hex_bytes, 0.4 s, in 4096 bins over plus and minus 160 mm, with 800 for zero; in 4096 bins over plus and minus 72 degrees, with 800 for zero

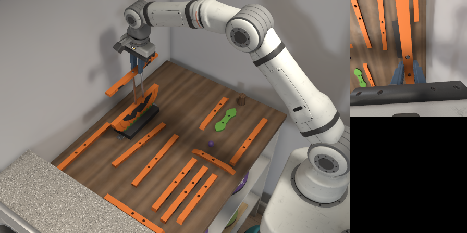R -128 919 1092, -9 99 7, -81 -12 57, 19. Base. Camera 1168, 0 73 68, 100 0 0

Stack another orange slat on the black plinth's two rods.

7E880F8B78B88DC816EB0800800800
